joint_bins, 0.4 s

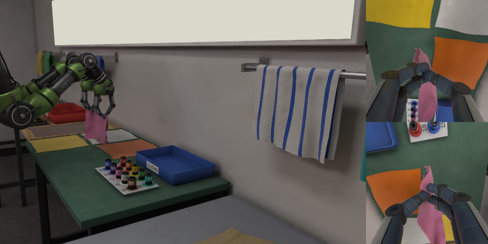R joints -16 10 116 -13 -88 -164, 536 -112 204, 0 0 -100, -100 6 0, 0, tips 0 -3 146, 12 8 147, -12 7 147. L joints -22 12 114 -14 -88 -163, 536 68 204, 0 0 -100, 100 0 0, 0, tips 0 0 141, 12 -5 143, -12 1 146. Torso joints 717. Base. Camera 41 -1515 487, 53 82 -21, 84 -54 0

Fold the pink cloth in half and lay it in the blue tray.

140 145 111 133 131 123 0 128 128 128 128 128 128 128 128 128 128 148 105 128 131 129 0 128 128 128 128 128 128 128 128 128 128 128 128 128
